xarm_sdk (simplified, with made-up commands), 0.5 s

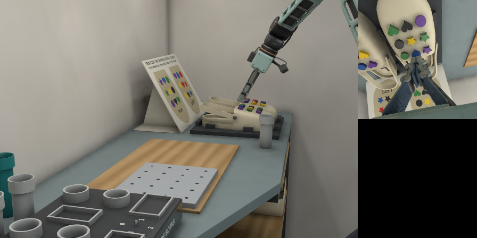R 477 -360 133, 46 -1 -89, 0 100 -1, 0. Base. Camera 258 1241 401, 27 -94 -21, -96 -28 0
arm.set_servo_cartesian([477.0, -359.8, 132.5, -179.5, 27.5, -179.8])
arm.set_gripper_position(0)
base.move(0.0, 0.0, 0.0)

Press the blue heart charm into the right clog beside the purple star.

arm.set_servo_cartesian([480.0, -359.0, 107.8, -179.5, 27.5, -179.8])
